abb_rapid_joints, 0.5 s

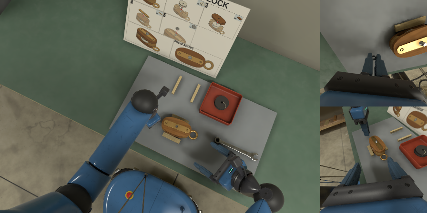R joints 5 -14 100 53 -80 93, 392 -68 119, 21 77 -60, 97 -26 0, 78. L joints -7 0 92 0 -91 160, 432 172 54, 0 0 -100, -46 -89 0, 12. Torso joints 845. Base. Camera 279 55 950, 23 10 -97, 44 -90 1
T_ROB_R: MoveAbsJ [5.5,-13.5,100.2,53.4,-80.3,92.9], vmax, fine, tool0;
T_ROB_R: g_MoveTo 77.7;
T_ROB_L: MoveAbsJ [-7.2,-0.3,91.7,-0.2,-91.2,159.8], vmax, fine, tool0;
T_ROB_L: g_MoveTo 11.9;
Set_torso [845.0];
Set_base [0.0,0.0,0.0];

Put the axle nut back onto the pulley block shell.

T_ROB_L: MoveAbsJ [-17.2,3.7,96.6,0.0,-100.3,164.3], vmax, fine, tool0;
T_ROB_L: g_MoveTo 0.0;
Set_base [0.0,0.1,0.0];
